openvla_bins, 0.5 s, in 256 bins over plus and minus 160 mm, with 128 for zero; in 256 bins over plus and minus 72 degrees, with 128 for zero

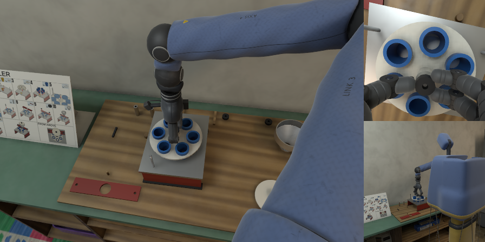R -24 36 901, 4 62 78, 0 -78 62, 20, tips 0 -24 159, 15 18 160, -15 19 160. Camera 907, -4 -61 -79

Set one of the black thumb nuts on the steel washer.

129 128 128 125 83 70 49 128 127 128 128 132 128 128 132 128
